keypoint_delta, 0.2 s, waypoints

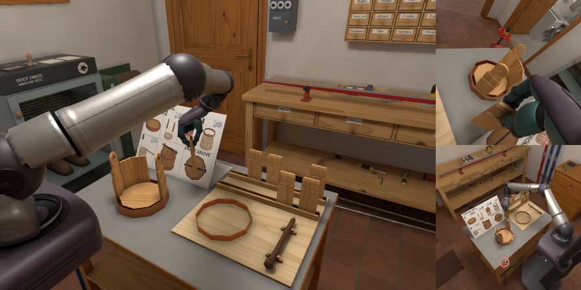R -109 446 895, -1 100 0, -100 -1 -5, 4, tips 15 37 124, 23 56 125, 6 56 125, -10 43 56, -22 42 51. Base. Camera 669, -2 46 89, 100 3 0

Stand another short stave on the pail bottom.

R456509509491500504503500490t502519493i498490496m500491496r500500500l501499501 B500500500
